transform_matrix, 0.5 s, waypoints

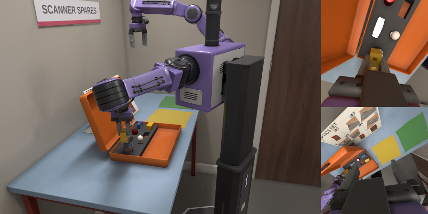R 581 -82 1295, 0 0 -100, 0 -100 0, 94. L 336 295 935, 6 -8 -100, -81 -59 0, 29. Base. Camera -454 955 1453, 60 -71 -36, -77 -64 -2
right matrix: 1.000 0.000 0.001 0.581 0.000 -1.000 -0.002 -0.082 0.001 0.002 -1.000 1.295; gripper: 0.094
left matrix: 0.590 -0.805 0.055 0.336 -0.802 -0.593 -0.076 0.295 0.094 0.000 -0.996 0.935; gripper: 0.029
base: 0.000 0.000 0.000

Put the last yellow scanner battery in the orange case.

right matrix: 1.000 0.000 0.000 0.582 0.000 -1.000 0.000 -0.083 0.000 0.000 -1.000 1.295
left matrix: 0.426 -0.904 0.043 0.369 -0.899 -0.428 -0.096 0.116 0.105 0.002 -0.995 0.925; gripper: 0.019
